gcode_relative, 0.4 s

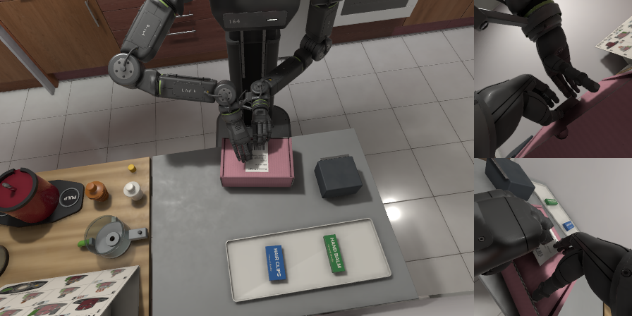R 427 -50 101, 4 -2 -100, 91 41 3, 81, tips 13 -11 103, 17 89 104, 3 90 105, -11 90 102, -24 88 85. L 417 -3 107, 83 -3 -56, -56 2 -83, 13, tips 13 -26 104, 18 -52 105, 3 -52 105, -10 -50 102, -23 -49 92. Base. Camera 936 -32 982, -47 -4 -88, 1 100 -5

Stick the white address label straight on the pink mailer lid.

T1 G91 G1 X-7.0 Y-1.3 Z-17.0 A1.7 B-3.6 C-1.7 S80.6
T2 G91 G1 X0.0 Y-0.2 Z0.0 A0.0 B0.0 C0.0 S21.3
T2 M100 (thumb) -1.0 2.2 0.0
T2 M100 (ring) -1.0 -1.2 0.0
T2 M100 (little) 1.3 -2.6 0.0
